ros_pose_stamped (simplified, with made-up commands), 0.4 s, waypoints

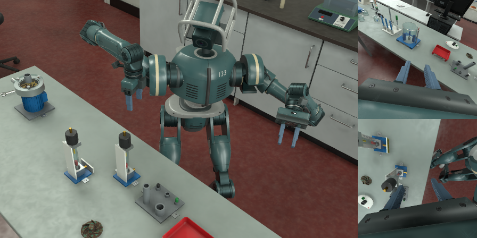R 285 -312 295, -1 1 -100, -89 46 2, 70. L 521 220 270, 77 -36 -53, -42 -91 -1, 36. Base. Camera 1480 -313 1151, -78 11 -62, 11 99 5
right_pose: {position: {x: 0.2848, y: -0.3124, z: 0.2950}, orientation: {x: 0.518, y: -0.855, z: -0.007, w: 0.004}}
right_gripper: {position: 0.0701}
left_pose: {position: {x: 0.5210, y: 0.2197, z: 0.2701}, orientation: {x: 0.853, y: -0.192, z: 0.475, w: 0.102}}
left_gripper: {position: 0.0362}
base: {forward: 0.0000, left: 0.0000, turn_left: 0.000}

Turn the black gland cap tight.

finished: true
